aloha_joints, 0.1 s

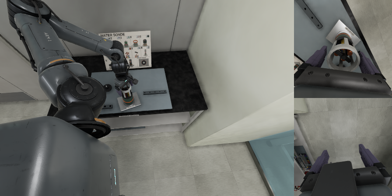R joints 4 1 7 96 1 -100 -8, 455 -300 838, 0 0 -100, 0 -100 0, 94. L joints 61 123 -99 130 -55 -8 -138, 129 531 969, 0 1 -100, -78 -63 0, 94. Torso joints 506. Base. Head 78 60. Camera 174 65 1623, 10 49 -87, 98 -21 0
[1.071, 2.148, -1.719, 2.273, -0.955, -0.147, -2.407, 1.00, 0.076, 0.011, 0.127, 1.671, 0.010, -1.748, -0.138, 1.00, 0.506, 0.000, 0.000, 0.000, 1.364, 1.047]

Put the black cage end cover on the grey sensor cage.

[1.067, 2.162, -1.694, 2.284, -0.974, -0.133, -2.401, 1.00, 0.075, 0.011, 0.127, 1.670, 0.010, -1.746, -0.138, 1.00, 0.506, 0.000, 0.000, 0.000, 1.364, 1.047]
